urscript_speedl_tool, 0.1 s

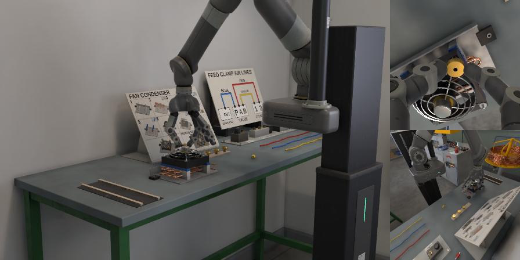R -40 361 1699, 0 100 0, 96 0 29, 20, tips 0 -22 176, 30 103 172, 0 21 178, -30 103 172. Base. Camera 466, 0 18 98, 100 0 0

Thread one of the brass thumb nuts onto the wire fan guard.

speedl(in_tool([0.000, 0.000, 0.000, 0.00, 0.00, 0.08]), a=5)
rq_move(246)
set_thumb([0.000, -0.029, 0.005])
set_index([0.000, 0.000, 0.000])
set_middle([0.000, 0.036, 0.015])
set_ring([0.000, 0.000, 0.000])
set_base([0.000, 0.000, 0.00])
